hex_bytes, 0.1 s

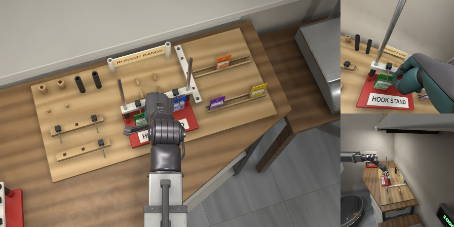R -52 1174 461, -18 98 6, 2 -6 100, 0, tips 17 46 119, 22 59 122, 6 38 87, -9 31 78, -18 32 70. Camera 1324, 1 93 37, 100 -1 0

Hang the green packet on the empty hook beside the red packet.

80D837811800800800FFF800800800800800800800800800800800800800800800
